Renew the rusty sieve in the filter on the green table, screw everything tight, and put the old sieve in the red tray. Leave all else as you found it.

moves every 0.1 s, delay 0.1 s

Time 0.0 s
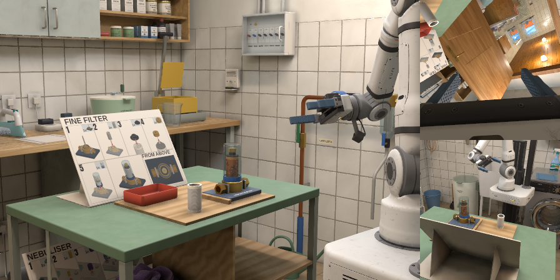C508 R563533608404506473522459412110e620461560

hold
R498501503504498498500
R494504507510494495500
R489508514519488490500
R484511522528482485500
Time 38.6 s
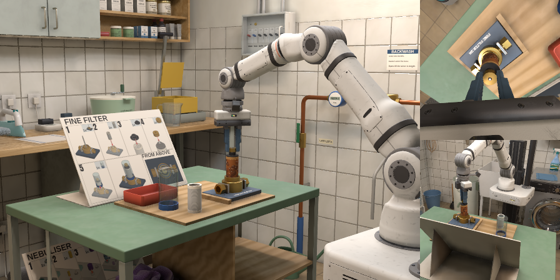C508 R521571673500600500402500482023e577488602

hold
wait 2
R500500499500501500510
R500500499500501500509
hold
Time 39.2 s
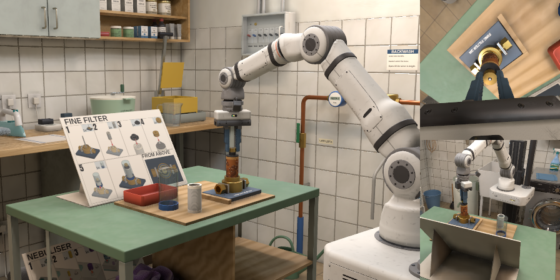C508 R521571673500600500402500481023e577488602

hold
R500500501500513500500
R500500500500537500500
R500500500500556500500
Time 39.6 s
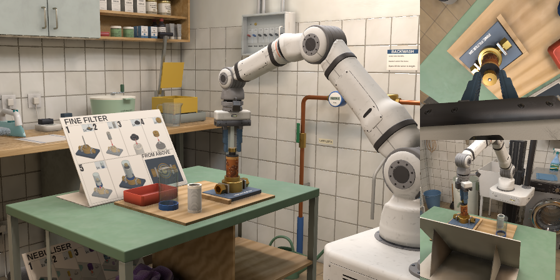C508 R521571672500600500401500486032e577488602

R501499500500563500500
R501499500501564500500
R500499500501564500500
R500500500500564500500
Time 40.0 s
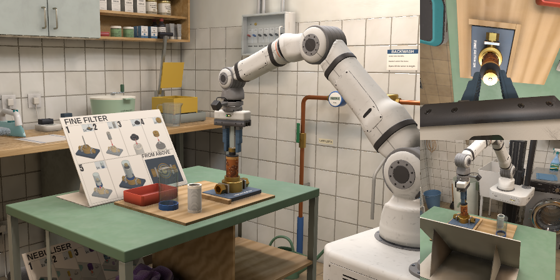C508 R521571672500600500422500563032e577488602

R500500500500564500500
R500500500500564500500
R500499499501564500500
R500500500501564500500
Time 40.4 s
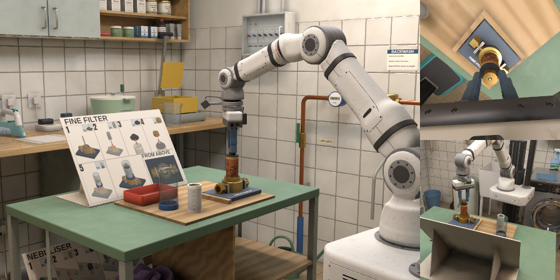C508 R521571672500600500500500600032e577488602

R500500500500564500500
R500500500500564501500
R501499500501564501500
R501499500501564500500
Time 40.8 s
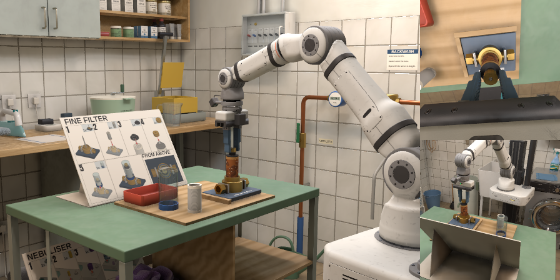C508 R521571672500600500577500564032e577488602

R500500500500564500500
R499501500500564500500
R500500500500564501500
R500499499501564500500
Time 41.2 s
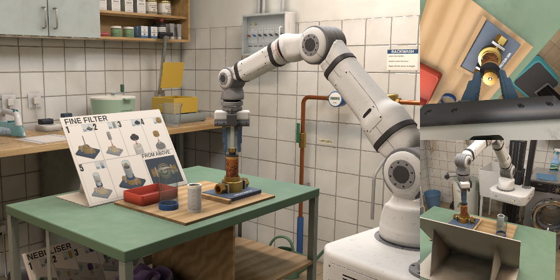C508 R521571673500600500598500480032e577488602

R501499500501564500500
R500500500501564500500
R500500500500564501500
R500500500500564501500
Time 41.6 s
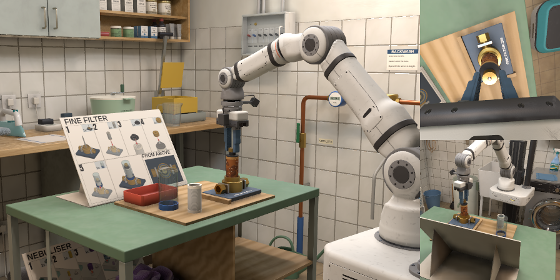C508 R521571672500600500547500412032e577488602

R500500500501564500500
R500500500501551500468
R500499499500527500500
hold
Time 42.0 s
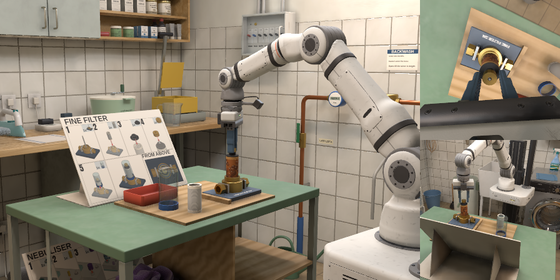C508 R521571672500600500466500406032e577488602

R500500500500501500500
R500500499
hold
R500500499500486500500
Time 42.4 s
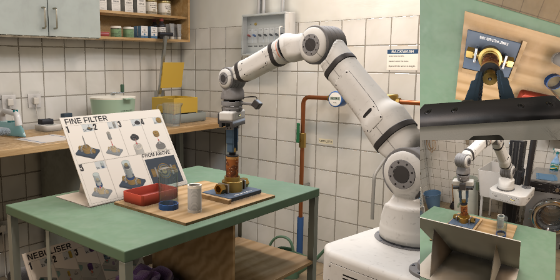C508 R521571673500600500459500409024e577488602

R500500499500463500500
R500500499500444500500
R500500499499436500500
R500500499499435500500
